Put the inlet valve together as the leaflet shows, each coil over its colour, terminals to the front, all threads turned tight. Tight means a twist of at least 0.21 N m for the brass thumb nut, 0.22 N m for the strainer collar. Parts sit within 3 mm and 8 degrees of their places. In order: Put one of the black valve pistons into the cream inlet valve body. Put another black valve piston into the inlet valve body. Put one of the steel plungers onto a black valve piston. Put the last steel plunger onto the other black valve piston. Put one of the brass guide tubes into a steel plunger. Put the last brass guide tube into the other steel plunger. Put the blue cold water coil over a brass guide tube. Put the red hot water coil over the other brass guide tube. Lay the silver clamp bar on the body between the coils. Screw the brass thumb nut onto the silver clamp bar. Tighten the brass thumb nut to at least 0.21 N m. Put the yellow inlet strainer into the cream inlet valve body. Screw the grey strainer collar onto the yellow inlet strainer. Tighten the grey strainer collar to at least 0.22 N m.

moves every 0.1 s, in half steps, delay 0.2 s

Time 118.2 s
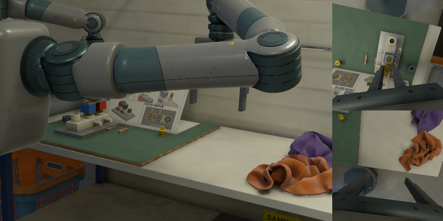C513 R536571574500600500586500449128e553530495 L440595690500600500413500549027e355515688

L495498497500638500500
L495498497500638500500e500520504
L494498499500640500500
L494498499500640500500
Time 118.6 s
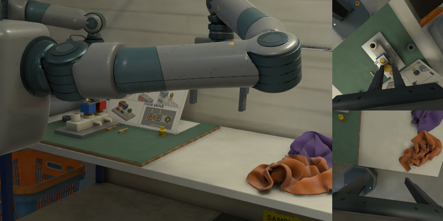C513 R536571574500600500586500449128e553530495 L440595690500600500477500597027e354519688

L494498499500640500500
L496498500500640500500e505516503
L496498500502640501500
L496498500502640501500
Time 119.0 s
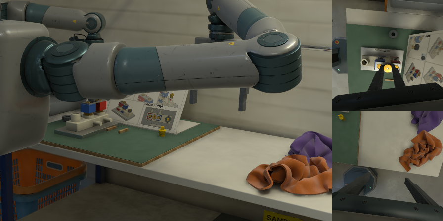C513 R536571574500600500586500449128e553530495 L440595690501600500549500587027e354522689

L496498500500640500500
L497498498500630500500
L497498498500604500500e503510502
L497498498500466500500
